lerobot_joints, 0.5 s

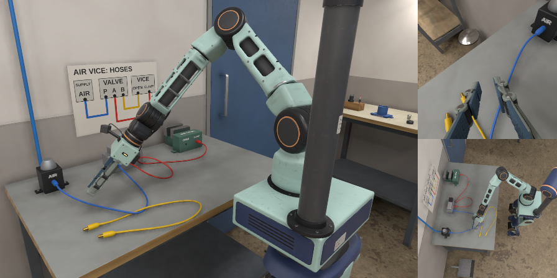R joints 13 47 44 114 32 0 96, 527 328 103, 30 58 -76, 89 -45 1, 28. Torso joints 425. Base. Camera -303 623 540, 69 -65 -32, -68 -73 1
{"j1.pos": 12.8, "j2.pos": 47.0, "j3.pos": 43.5, "j4.pos": 113.7, "j5.pos": 32.2, "j6.pos": -0.3, "j7.pos": 96.4, "grip.pos": 20, "t1.pos": 425.0, "forward.pos": 0.0, "left.pos": 0.0, "turn_left.pos": 0.0}

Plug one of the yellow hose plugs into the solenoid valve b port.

{"j1.pos": 19.9, "j2.pos": 51.8, "j3.pos": 46.3, "j4.pos": 116.4, "j5.pos": 22.8, "j6.pos": 8.9, "j7.pos": 84.8, "grip.pos": 20, "t1.pos": 425.1, "forward.pos": -0.1, "left.pos": 0.0, "turn_left.pos": 0.0}
